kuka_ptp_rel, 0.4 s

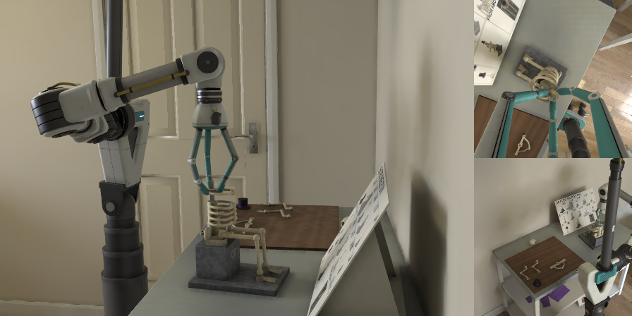R joints 120 73 -98 92 -85 106 19, 493 -435 221, 1 -4 -100, -100 1 -1, 19, tips 0 -16 200, 15 8 200, -13 7 199. Torso joints 292. Camera 897 -1583 485, -28 95 -16, 96 28 -3

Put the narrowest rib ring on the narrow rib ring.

PTP_REL {A1 -0.99, A2 0.39, A3 -0.11, A4 0.60, A5 -0.34, A6 -1.07, A7 0.17}
GRIP(4.7)
